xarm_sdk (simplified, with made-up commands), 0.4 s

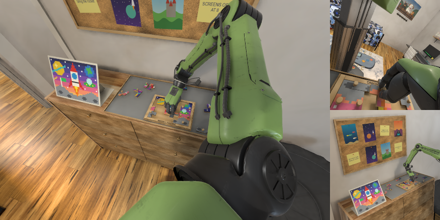R 388 -341 79, -6 8 -99, -24 97 10, 4, tips 15 37 125, 24 56 125, 6 57 126, -10 40 63. Base. Head -40 52. Camera 107 -48 606, 47 -39 -79, -64 -77 0
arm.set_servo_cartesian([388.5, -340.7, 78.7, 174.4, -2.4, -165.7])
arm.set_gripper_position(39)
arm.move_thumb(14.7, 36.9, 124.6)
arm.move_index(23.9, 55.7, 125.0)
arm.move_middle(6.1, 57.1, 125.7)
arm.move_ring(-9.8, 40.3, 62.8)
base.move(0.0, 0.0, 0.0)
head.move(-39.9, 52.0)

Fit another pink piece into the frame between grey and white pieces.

arm.set_servo_cartesian([387.6, -340.9, 59.0, 176.7, 0.7, -164.9])
arm.set_gripper_position(0)
arm.move_thumb(14.4, 40.3, 123.6)
arm.move_index(23.5, 54.3, 124.9)
arm.move_middle(6.0, 54.6, 124.7)
arm.move_ring(-9.9, 40.2, 63.3)
